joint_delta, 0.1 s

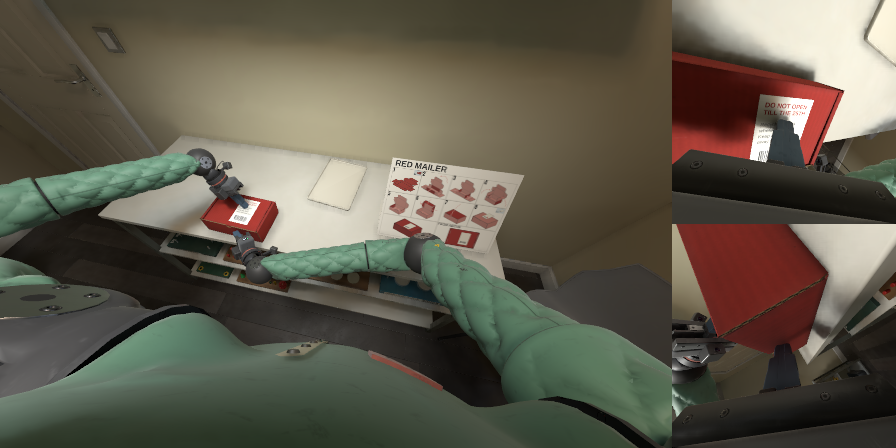R joints 49 -5 -107 91 144 53 19, 494 480 54, 61 77 -18, -31 2 -95, 0. L joints 31 77 -53 106 97 -63 16, 607 491 90, -1 -42 -91, -5 -91 42, 0. Torso joints 771. Base. Head 12 54. Camera 131 25 759, 57 12 -82, 21 -98 0

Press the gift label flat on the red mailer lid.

R501500501499501500500500 L483520496521504515501501 B500500500 E500499
